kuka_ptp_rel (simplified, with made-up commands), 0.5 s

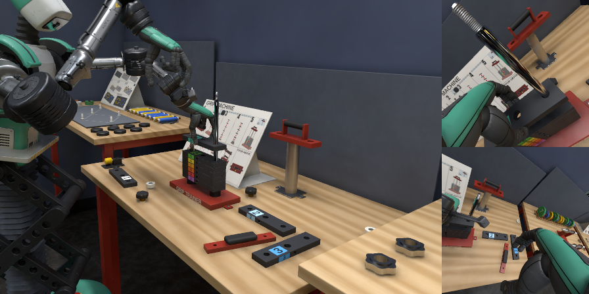R joints 79 53 -33 120 66 -111 46, 466 -224 400, -1 -1 -100, 100 0 -1, 64, tips 15 7 124, 23 87 126, 6 87 126, -10 40 66, -21 39 60. L joints 103 12 -101 85 57 -92 103, 573 3 193, 3 6 -100, -88 -48 -5, 43, tips 16 -19 124, 24 -77 126, 7 -76 126, -10 -43 56, -22 -42 51. Torso joints 235. Base. Camera 503 -1197 483, 10 96 -25, 99 -10 2

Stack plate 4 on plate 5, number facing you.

R: PTP_REL {A1 0.20, A2 -0.10, A3 -0.02, A4 -0.23, A5 0.00, A6 -0.07, A7 -0.12}
R: GRIP(64.6)
L: PTP_REL {A1 -2.49, A2 -0.90, A3 -2.68, A4 -1.38, A5 -1.95, A6 2.76, A7 1.93}
L: GRIP(28.6)
L: SET_thumb({thumb_x -1.2, thumb_y 24.7, thumb_z 9.3})
L: SET_index({index_x 1.9, index_y -14.9, index_z 4.4})
L: SET_middle({middle_x 1.9, middle_y -13.9, middle_z 5.7})
SET_torso({t1 -1.0})
